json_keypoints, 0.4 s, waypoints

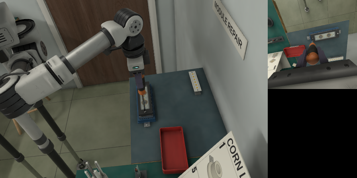R 549 -323 219, 0 1 -100, 37 93 0, 33. Camera 358 -880 759, 20 69 -70, 89 -43 -16
{"arm": {"points": [549.3, -323.3, 338.7, 538.7, -347.4, 218.6, 558.6, -298.1, 218.8]}}

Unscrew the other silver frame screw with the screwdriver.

{"arm": {"points": [553.4, -309.4, 357.3, 533.2, -317.1, 237.3, 573.5, -300.6, 237.3]}}
